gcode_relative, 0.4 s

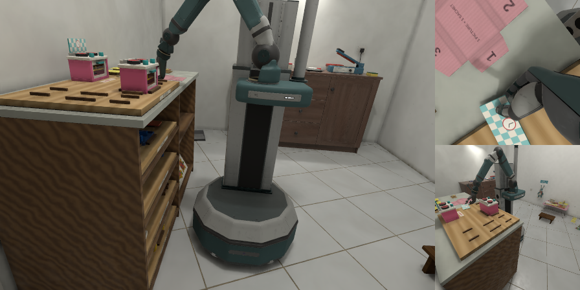R -67 -556 827, 6 -88 -46, -25 44 -86, 9, tips 15 30 125, 16 64 126, 6 43 75. Base. Camera 1148 -97 1012, -92 -6 -39, -10 99 6

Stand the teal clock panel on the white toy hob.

G91 G1 X0.0 Y-0.6 Z0.1 A0.1 B-0.1 C0.0 S0.0
M100 (thumb) -0.8 6.0 0.6
M100 (index) 0.1 -5.9 0.0
